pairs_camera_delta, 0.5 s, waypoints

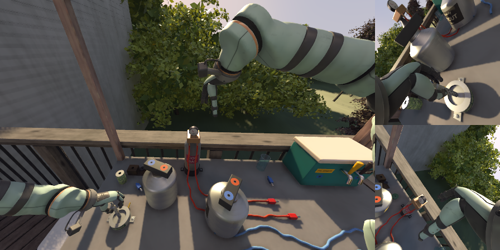R 68 -59 400, -1 85 53, -21 -52 83, 81, tips 13 -10 103, 18 89 104, 3 90 105. L -295 339 512, 1 85 53, -70 38 -60, 18, tips 12 -24 104, 20 -55 105, 6 -55 105. Base. Camera 667, 1 -85 -53

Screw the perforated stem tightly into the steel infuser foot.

R: position x=+1 y=+0 z=+0 rotation rx=+0.0 ry=-0.1 rz=+0.1 | L: position x=-4 y=-2 z=+1 rotation rx=+0.8 ry=-30.9 rz=-18.4 grip=-1 thumb thumb_x=+0 thumb_y=+0 thumb_z=+0 index index_x=+0 index_y=+1 index_z=+0 middle middle_x=+0 middle_y=+0 middle_z=+0 | base forward=+0 left=+0 turn_left=+0.0
